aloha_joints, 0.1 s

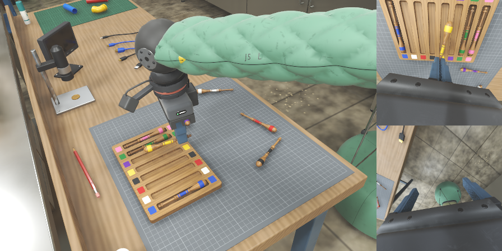R joints 90 23 -64 100 94 -115 77, 725 13 224, 0 0 -100, 0 -100 0, 110. L joints -43 113 36 93 108 -81 50, 734 632 58, -4 -3 -100, 57 -82 0, 3. Torso joints 459. Camera 549 1073 501, 26 -71 -66, -96 -27 -9
[-0.755, 1.964, 0.628, 1.617, 1.883, -1.422, 0.872, 0.02, 1.566, 0.398, -1.116, 1.737, 1.638, -2.016, 1.351, 1.00, 0.459]

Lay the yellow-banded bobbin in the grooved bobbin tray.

[-0.791, 2.002, 0.621, 1.549, 1.919, -1.389, 0.990, 0.00, 1.566, 0.399, -1.115, 1.738, 1.639, -2.016, 1.352, 1.00, 0.459]
